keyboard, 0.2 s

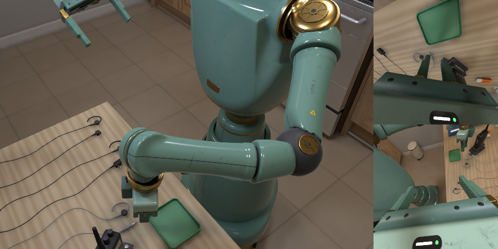R -195 429 758, 59 67 -46, -69 12 -71, 110. L -99 677 420, -11 99 6, 11 7 -99, 28. Camera 1628, -1 70 71, 100 1 0

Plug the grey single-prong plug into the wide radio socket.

L> a21 f18 w7 i1 q12 l6
